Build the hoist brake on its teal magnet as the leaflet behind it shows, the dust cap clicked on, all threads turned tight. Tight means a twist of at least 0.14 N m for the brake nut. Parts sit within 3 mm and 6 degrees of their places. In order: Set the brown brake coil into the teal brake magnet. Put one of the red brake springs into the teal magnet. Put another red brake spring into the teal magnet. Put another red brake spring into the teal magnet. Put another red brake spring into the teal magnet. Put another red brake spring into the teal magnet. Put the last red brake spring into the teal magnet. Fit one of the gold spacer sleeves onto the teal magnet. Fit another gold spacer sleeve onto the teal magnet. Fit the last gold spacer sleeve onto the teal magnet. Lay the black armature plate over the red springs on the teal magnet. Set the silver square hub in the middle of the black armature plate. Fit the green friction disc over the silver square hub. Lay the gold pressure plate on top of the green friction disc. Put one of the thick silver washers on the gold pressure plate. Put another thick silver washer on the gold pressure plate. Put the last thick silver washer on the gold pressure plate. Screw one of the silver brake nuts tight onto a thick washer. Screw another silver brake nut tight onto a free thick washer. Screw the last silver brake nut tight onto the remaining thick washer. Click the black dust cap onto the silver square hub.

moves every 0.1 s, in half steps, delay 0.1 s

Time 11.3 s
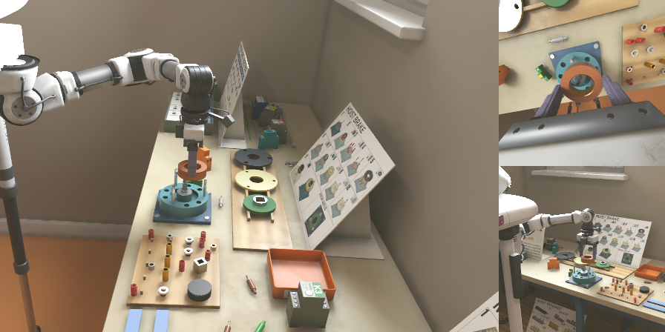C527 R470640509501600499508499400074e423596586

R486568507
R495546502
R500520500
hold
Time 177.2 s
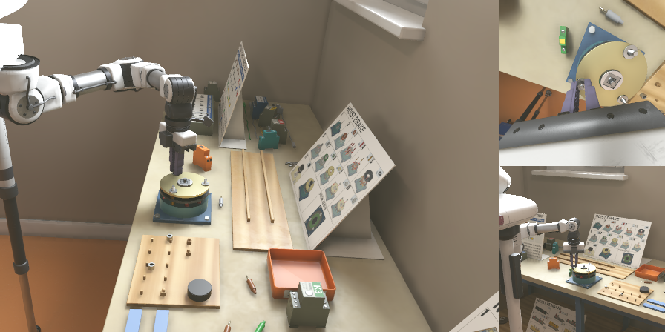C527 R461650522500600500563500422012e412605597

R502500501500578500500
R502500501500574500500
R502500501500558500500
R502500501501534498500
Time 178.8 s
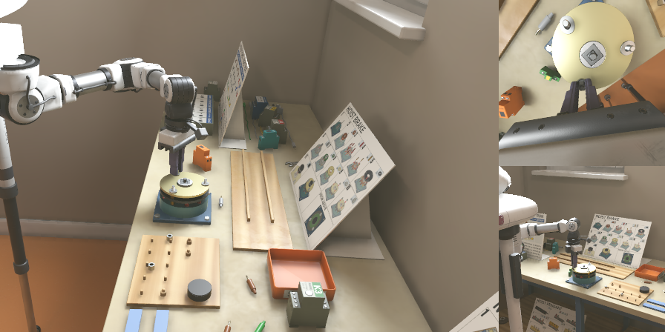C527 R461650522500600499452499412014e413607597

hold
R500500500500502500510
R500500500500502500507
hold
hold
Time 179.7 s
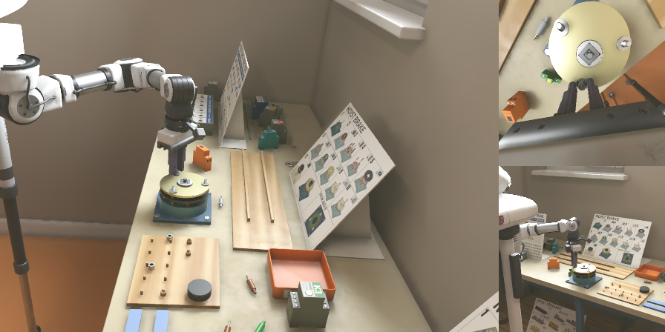C527 R462649521500600499450500414021e413605597

R497456434
R498472406500498500500
R500488396500498500500
R499498389
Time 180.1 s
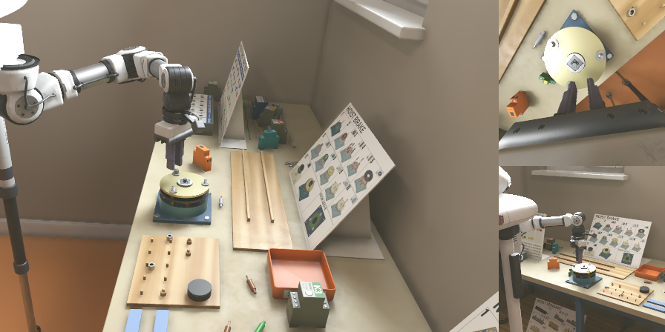C527 R461640507500600500451500413021e422595586

R499500389500498500500
R499500389500496500500
R499500389
R499500389498498499500
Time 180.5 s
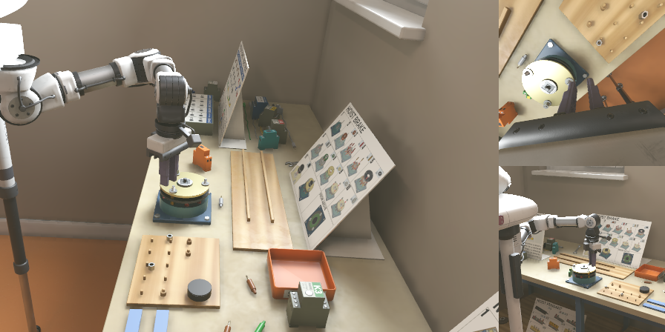C527 R461640484500600500453500412021e434592568

R499502389498498499500
R498508391
R497518393500498500500
R499538400
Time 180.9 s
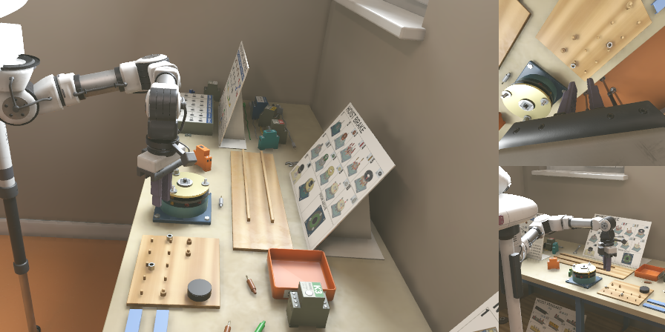C527 R460641464500600500454500411021e440591553

R500558411498498499500
R501578435498498499500
R500586459
R500574480500498500500
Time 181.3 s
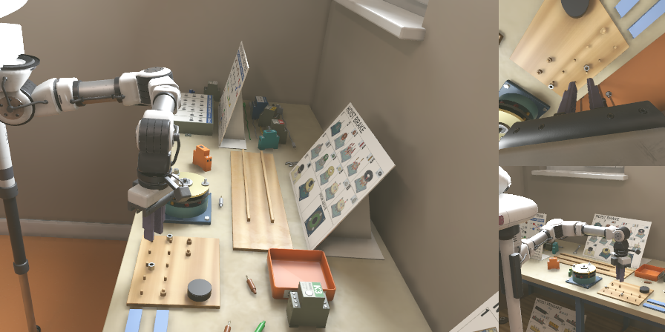C527 R460654445500600500455500411021e445598534

R500552494
R500526500
hold
hold
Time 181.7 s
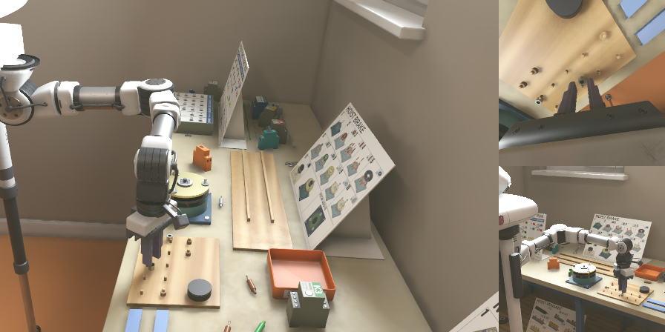C527 R460663444500600500456500410021e446602533

hold
R500512500
R500524500
R500526500
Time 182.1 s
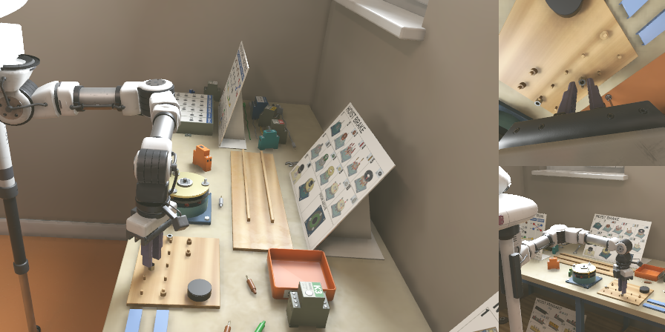C527 R460665444500600500456500410021e446603533

R500518500
R500510500
hold
hold
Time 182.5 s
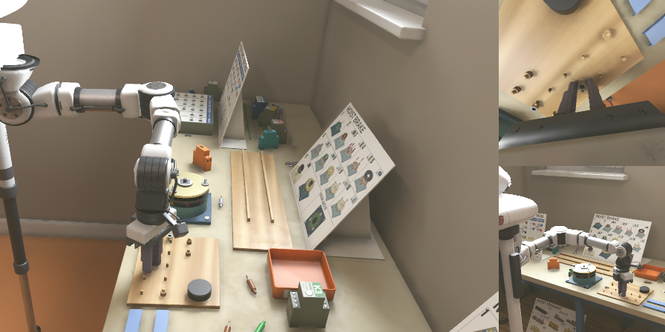C527 R460668444500600500456500410021e446604533

R500500500500500500488
hold
hold
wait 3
R500496500
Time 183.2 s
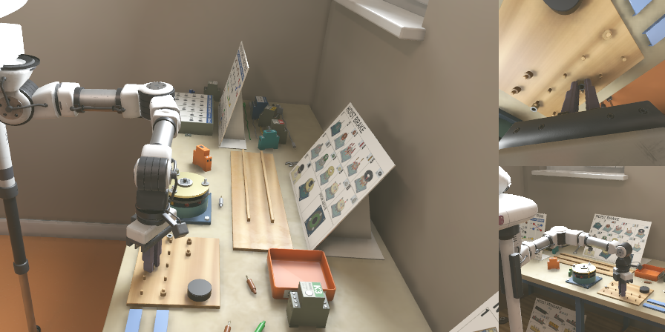C527 R460668444500600500456500410012e446604533

R500482500500498500496
R500464500500494500500
R500436506500482500500
R501414518500470500500
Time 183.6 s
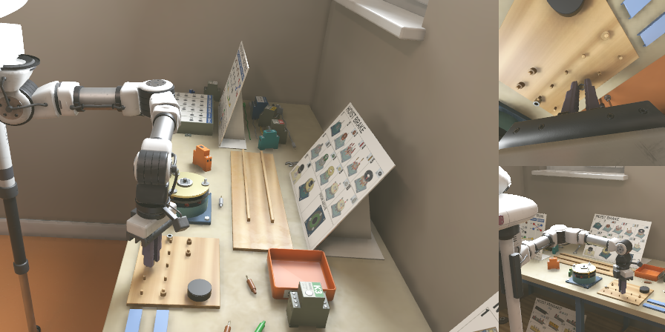C527 R460661444500600500461500408012e445600534

R502406538500464500500
R503414560500462500500
R503432580500462500500
R505452596500462500500
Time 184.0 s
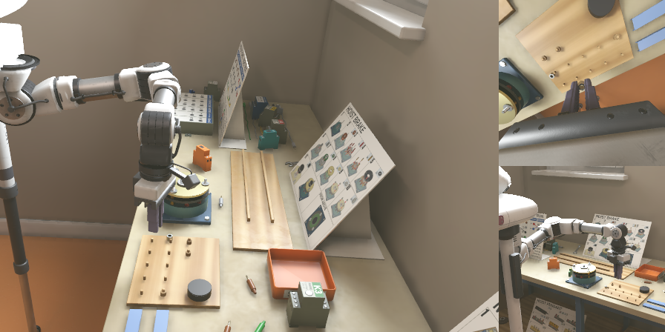C527 R461643455501600499486499401012e442591544

R506474604500460500500
R504488608501460503500
R505496611501462503500
R505500611500462500500
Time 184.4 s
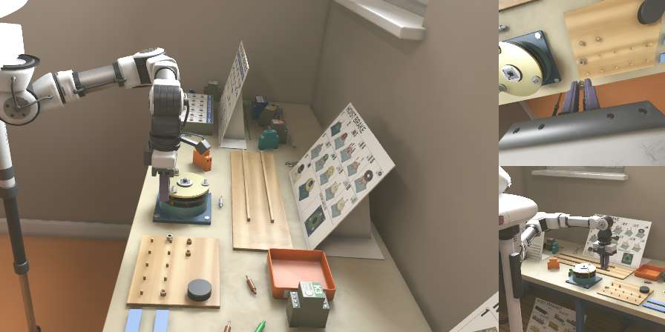C527 R462640474500600499511499401012e437588559

R504504608500462500500
R504510599502464501500
R504520569502472501500
R502528536502482501500
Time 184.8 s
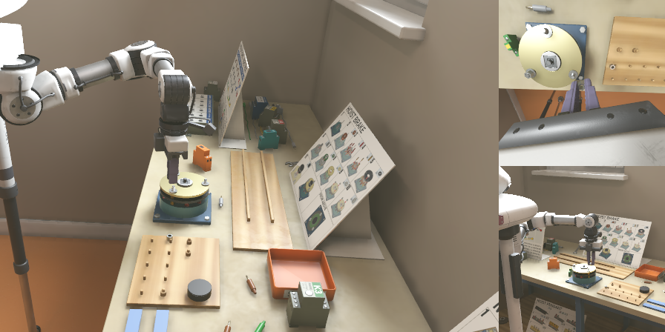C527 R463641496500600499536499407012e427588577

R502522512500492500500
hold
hold
hold
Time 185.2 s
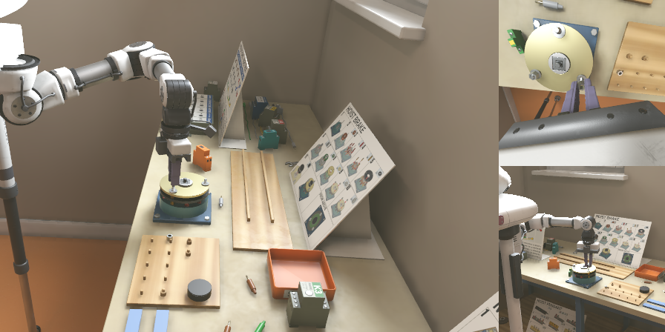C527 R463644498500600499541499409012e425590581

R500504500
R500508500
R500510500
R500512500
R500514500
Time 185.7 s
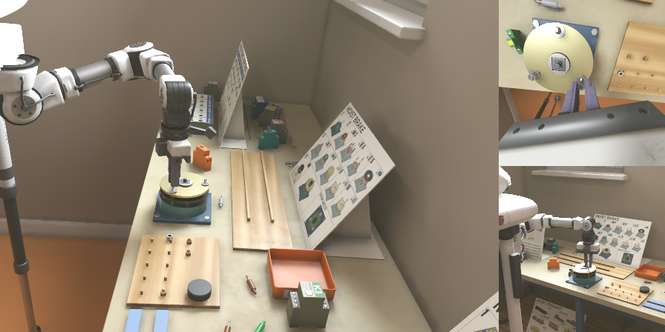C527 R463646498500600499541499409012e425590581

R500512500500504500500
R500506500500524500500
R500502500500548500500
R500502500500572500500
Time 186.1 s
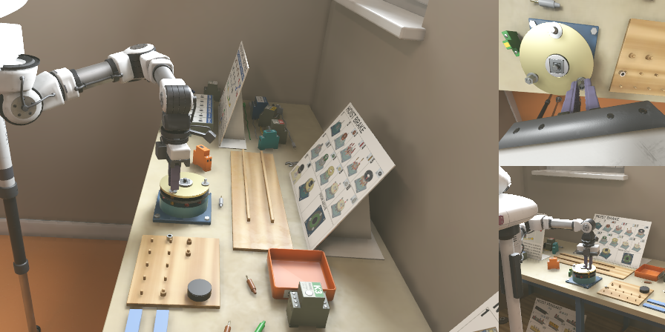C527 R463648498500600499535499406012e425592581

R500502500500588500500
R500502500500598500500
R500502500500600500500
R500502500500598500500
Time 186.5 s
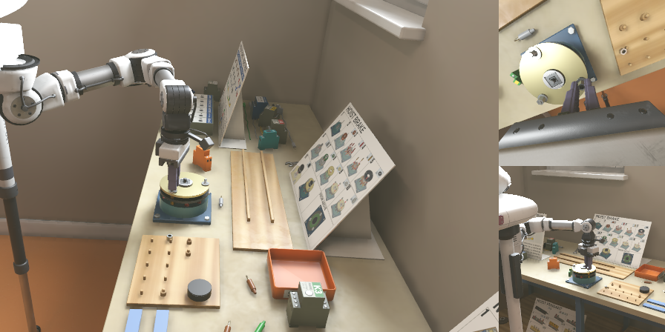C527 R463648498500600499469499405012e426596581

R500502500500596500500
R500502500500584500500
R500502500500566500500
R500502500500538500500
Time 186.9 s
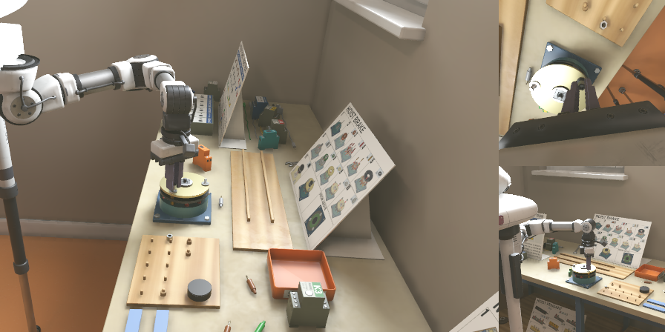C527 R463648498500600499419499441012e427600581

hold
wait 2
R500502500500498500510
R500502500500498500509
hold
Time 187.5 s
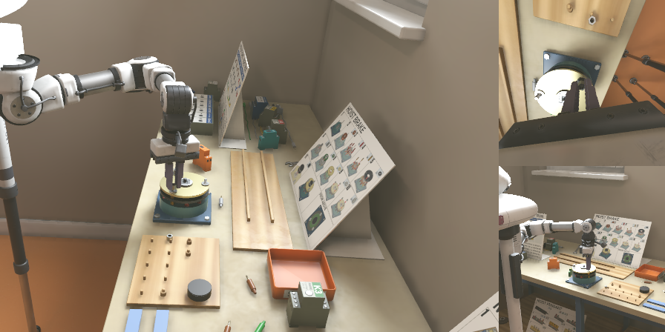C527 R463648498500600499413499451012e427600581

R500502500500500500500
hold
hold
R500498500500484500500
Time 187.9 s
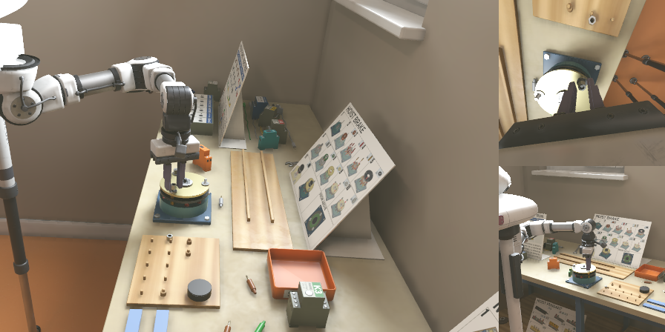C527 R463648498500600499413499451021e427600581

R500498500500458500500
R500500500500428500500
R500500500500404500500
R500500500500388500500
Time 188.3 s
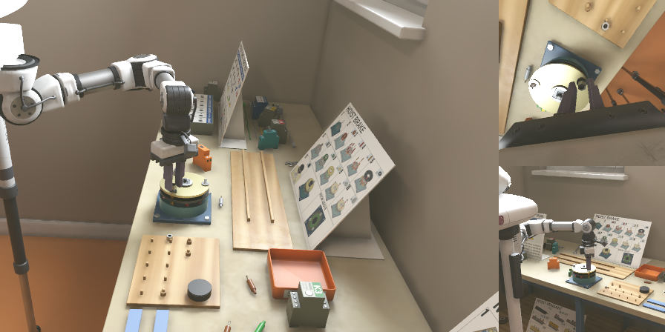C527 R463648498500600499443499418021e427598581

R500500500500382500500
R499500502500382500500
R500500500500384500500
R500500500500384500500
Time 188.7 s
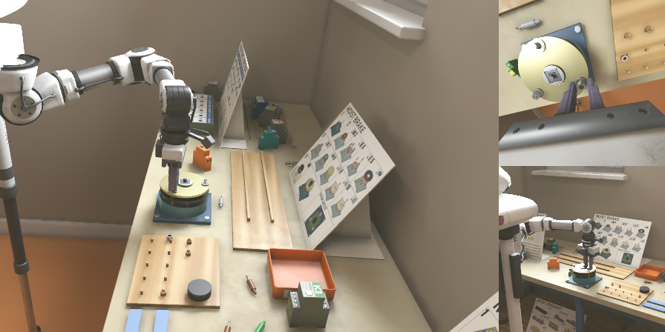C527 R463648498500600500523500403021e426592581

R500500500500382500500
R500500500500382500500
R500500500500382500500
R500500500500384500500
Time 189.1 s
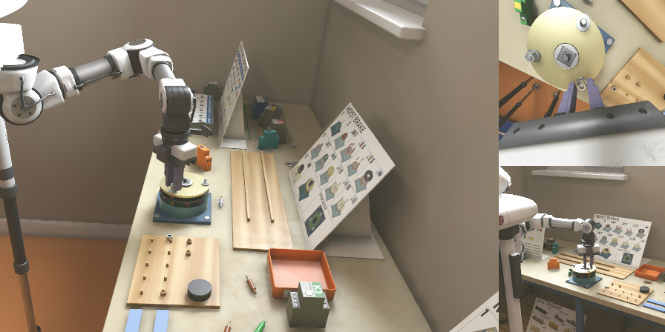C527 R463648498500600500582500442021e425588581

R500500500500384500500
R502500501500382500500e494484498
R500500500498382499500e500504500
R500500500500384500500
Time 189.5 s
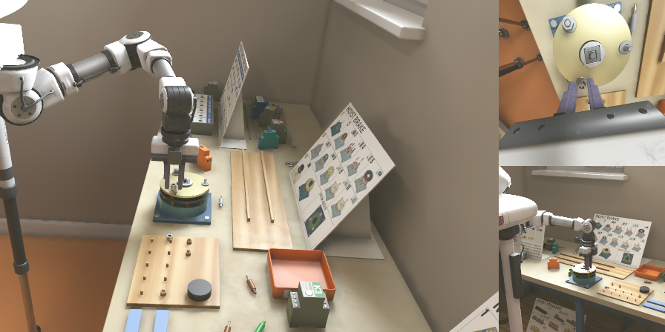C527 R463648498500600500595500532021e423583580

R500500500500384500500e498494499
R500500500500382500500e500502500
R500500500500382500500
R500500500500384500500e502504501
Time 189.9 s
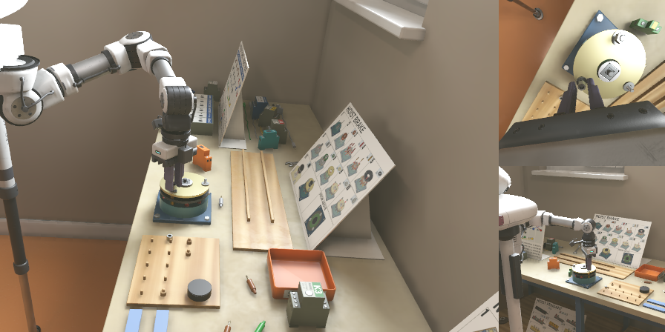C527 R463648498500600500541500591021e423582580

R500498500500384500500e502506501
R500500500500382500500e500498500
R500500500500382500500e503506499
R498500499500382500500
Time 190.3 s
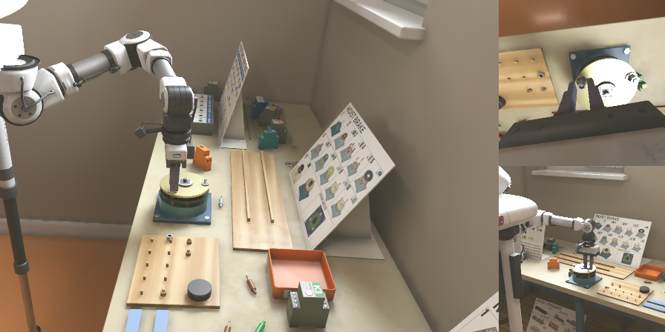C527 R463648498500600500460500592021e423583580

R500502500500384500500e497490497
R500500500502384501500e502504501
R500500500500382500500
R500500500500392500489e497488497
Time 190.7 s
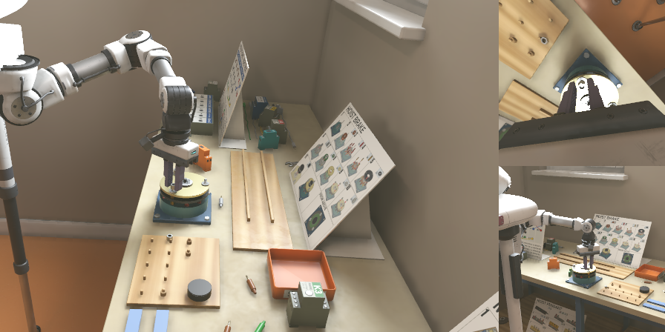C527 R463648498499600499409500542021e423582580

R500500500500410500500
R500500500500454500500
R500500500500512500500
R500500500500564500495
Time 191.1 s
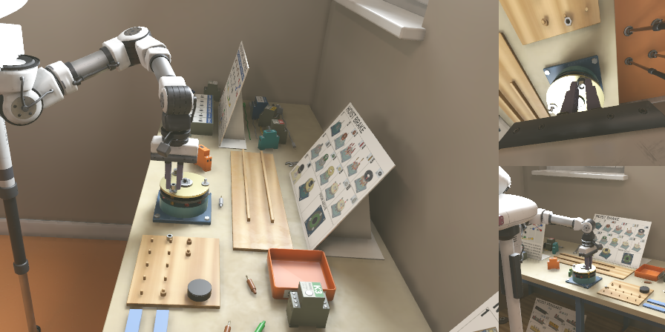C527 R463648498500600499400500495014e422580579

R500500500500596500500
R500500500500612500495
R500500500500618500500
R502500501500618500500e508534506
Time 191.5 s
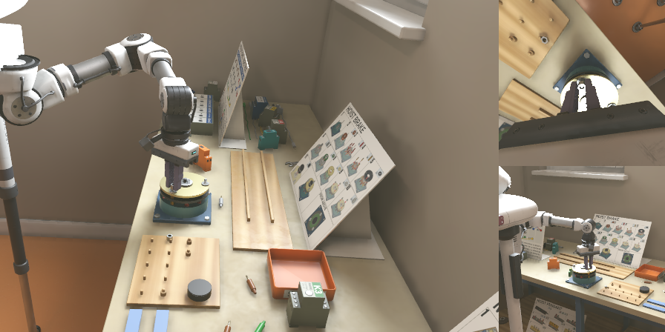C527 R463648498500600500426500567014e424586580

R502500501500618500500
R502500501500618500500
R502500501500618500500
R502500501500616500500
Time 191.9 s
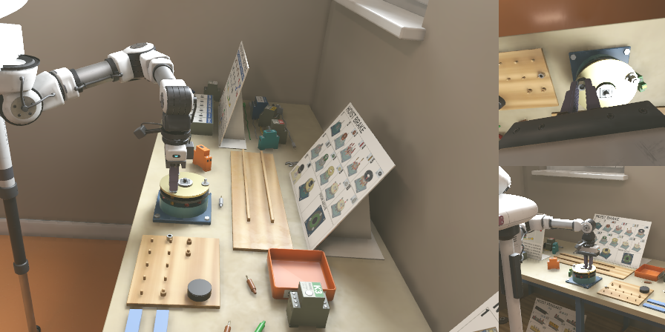C527 R463648498499600500500500600014e426592581

R502500501500616500500e506528502
R502500501500618500500
R502500501500618500500
R502500501500618500500
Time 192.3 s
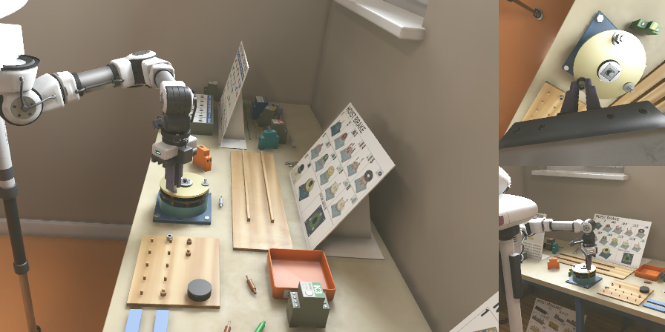C527 R463648498500600500574500567014e427597581

R500500500500618500500
R500500500500618500500
R500500500500616500500
R500500500500616500500e504528500
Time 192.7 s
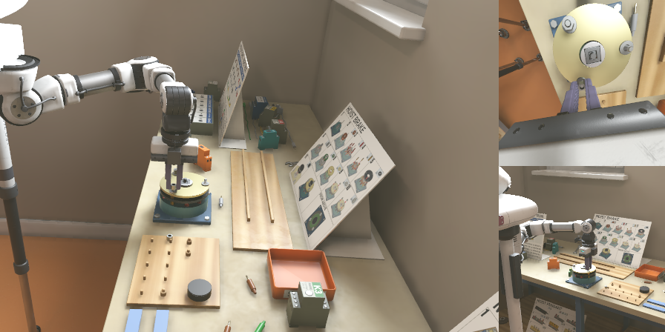C527 R463648498500600500600500491014e427601581

R500500500500618500500
R500500500500618500500e499502502
R500500500500618500500e495478502
R500500500500618500500
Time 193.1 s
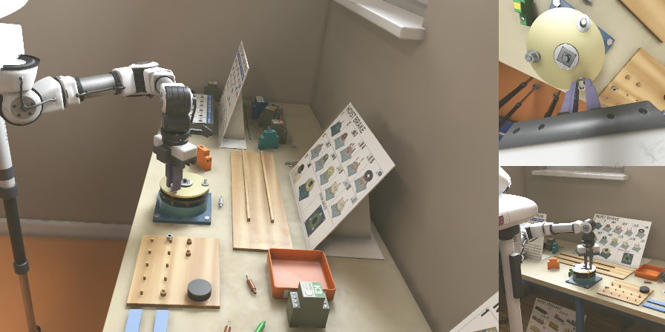C527 R463648498500600500560500420014e428602581

R500500500500618500500
R500500500500618500500
R500500500500618500500
R500500500500618500500e501492498
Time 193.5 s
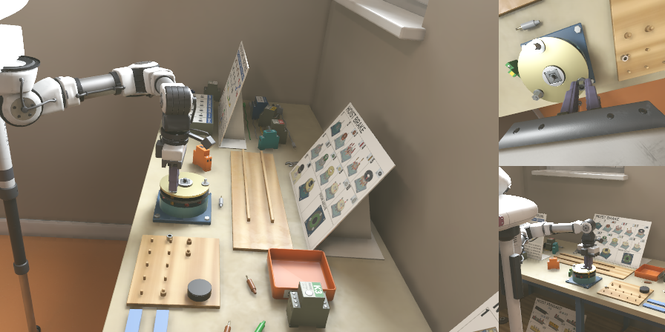C527 R463648498500600500491500400014e428603581

R500500500500616500500e497482501
R500500500500606500500
R500500500500590500500
R500500500500562500510
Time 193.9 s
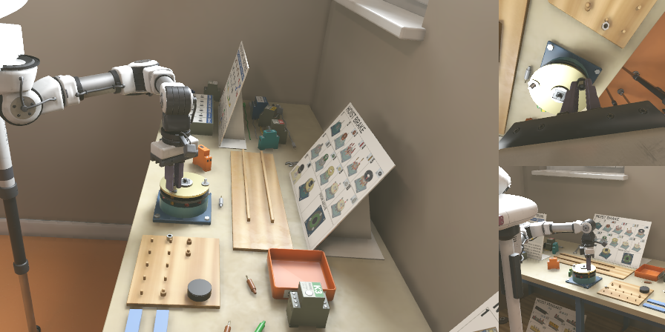C527 R463648498500600499419500441014e428603581

R500500500500530500507
hold
hold
hold
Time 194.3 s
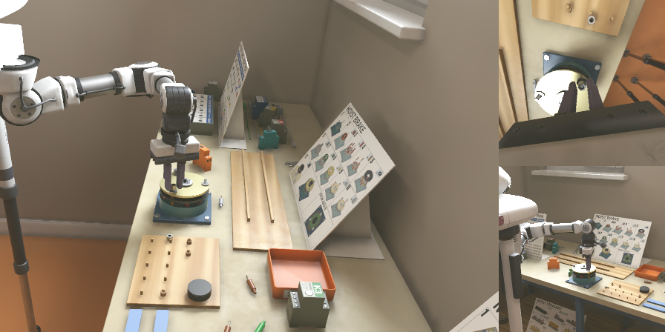C527 R463648498500600499412500452021e428604581

hold
hold
R500500500500472500500
R500500500500440500500
R500500500500412500500
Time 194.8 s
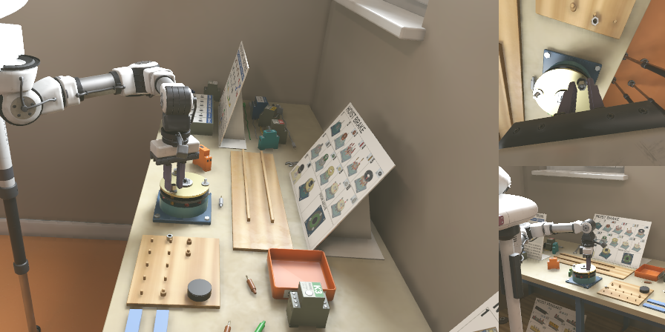C527 R463648498500600499423500436021e428603581

R500500500500394500500
R499500502500386500500
R500500500500382500500
R500500500499382502500
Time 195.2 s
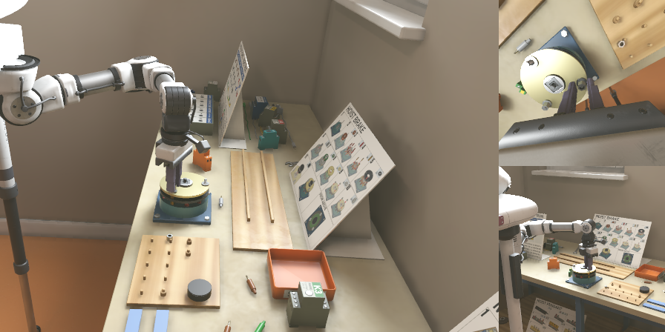C527 R463648498501600500490500400021e427599581

R500500500499382502500
R502500501500384500500
R500498500500384500500
R500500500500382500500
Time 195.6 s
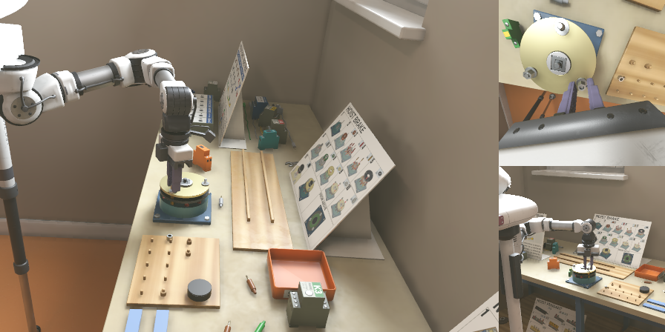C527 R463648498500600500567500426021e426594581

R499500502500382500500
R500500500500382500500
R500500500500382500500
R500500500500384500500
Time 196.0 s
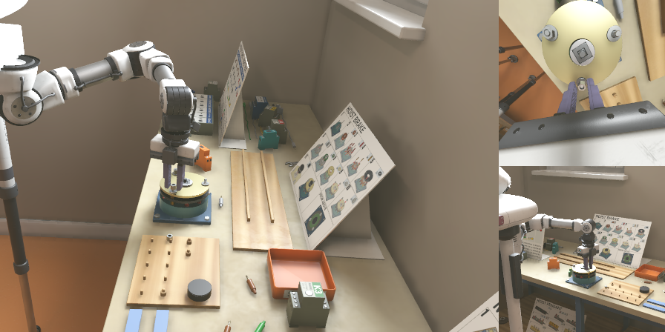C527 R463648498500600500600500500021e425588581

R500500500500384500500
R500500500500382500500
R500500500500382500500e496480494
R500500500500384500500e500500500
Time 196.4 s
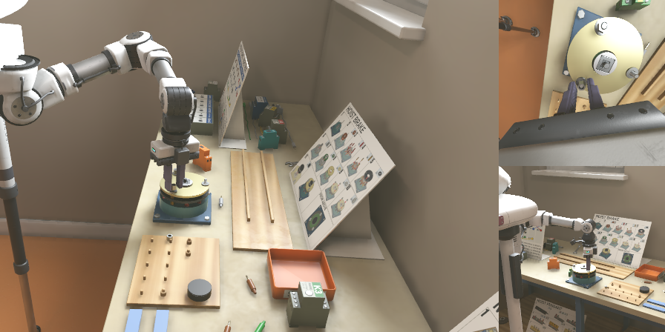C527 R463648498500600500567500574021e423582579

R500500500500384500500e500500500
R500500500500382500500e502506501
R500498500500382500500e502506501
R500500500500382500500
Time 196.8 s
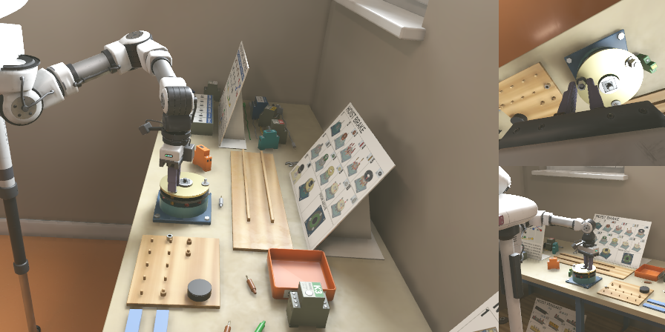C527 R463648498499600500501500600021e423583580

R500500500500382500500e499502502
R500500500502384501500e502504501
R500500500500384500500e501500498
R500500500500382500500e503506499
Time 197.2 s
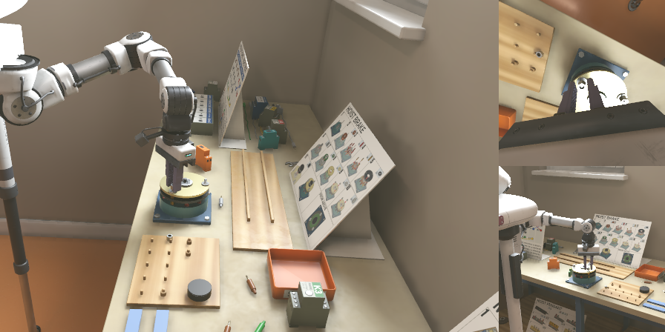C527 R463648498499600499421500561021e423583580

R498500499500386500489
R500500500500402500500
R500500500502428501500e496482494
R500500500500482500500
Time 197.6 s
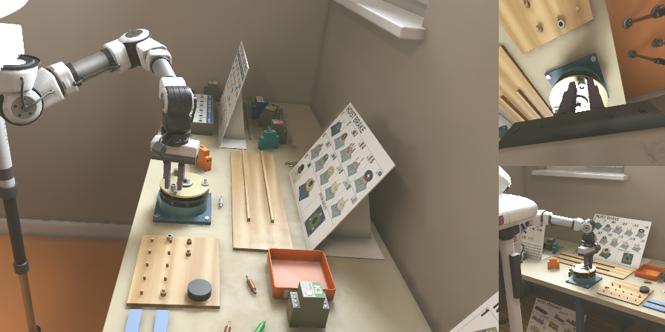C527 R463648498500600500400500496015e423581579

R500500500500538500500
R500500500500582500500
R500500500500606500500
R500500500500616500497
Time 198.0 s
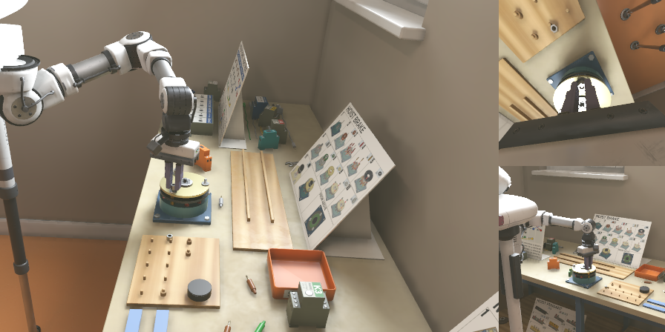C527 R463648498500600500405500532012e423583580

R500500500500618500497
R500500500500618500497e509536504
R500500500500618500497
R500500500500618500497
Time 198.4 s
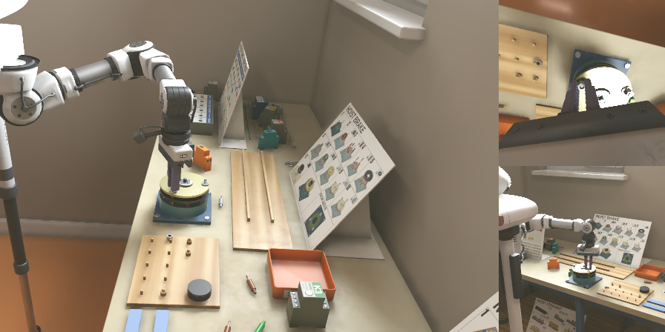C527 R463648498500600500470500595012e425591581

R500500500500618500497
R500500500500618500497
R500500500500618500497
R500500500500616500497
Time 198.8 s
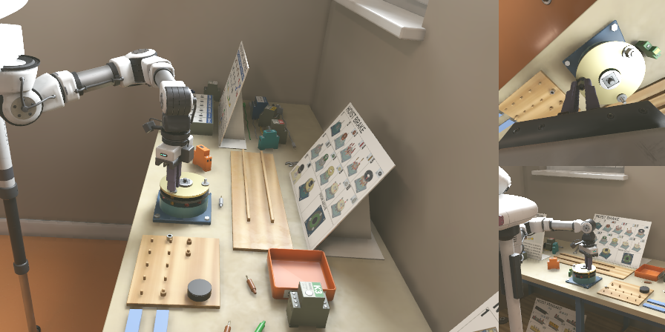C527 R463648498500600500551500586012e426596581

R500500500500616500497
R500500500500618500497
R500500500500618500497e504524502
R500500500500618500497
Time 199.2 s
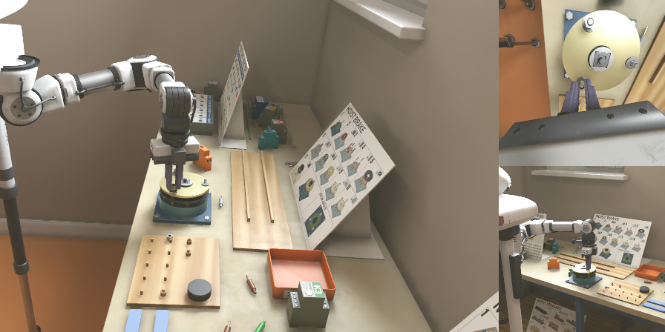C527 R463649498500600500598500521012e427600581

R500500500500618500497
R500500500500618500497
R500500500500618500497
R500500500500618500500e498490499
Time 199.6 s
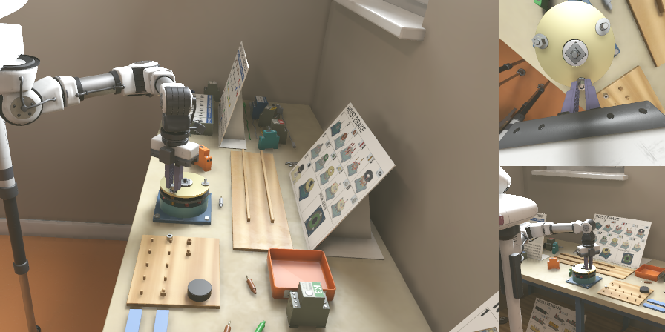C527 R463649498500600500581499441012e428604581

R500500500500618500500
R500500500500616500500
R500500500500616500500
R500500500500618500500
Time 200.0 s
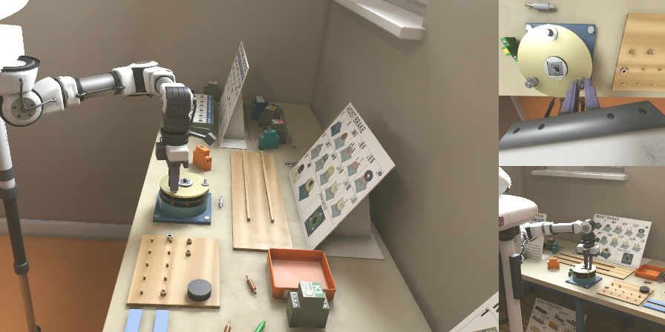C527 R463649498500600499512499401012e428604581

R500500500500618500500e500500500
R500500500500618500500e497480501
R500500500500614500500
R500500500500600500500
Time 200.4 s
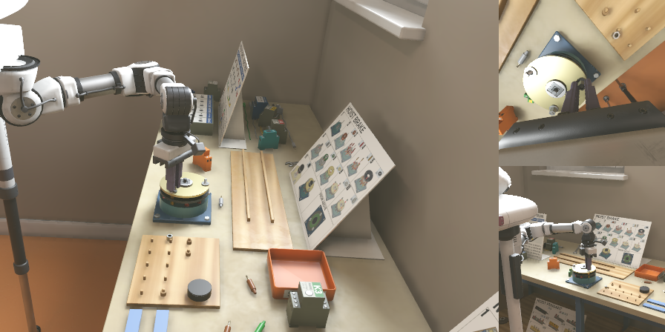C527 R463649498500600499435499424012e428603581

R500500500500578500510
R500500500500544500509
R500500500500516500500
hold
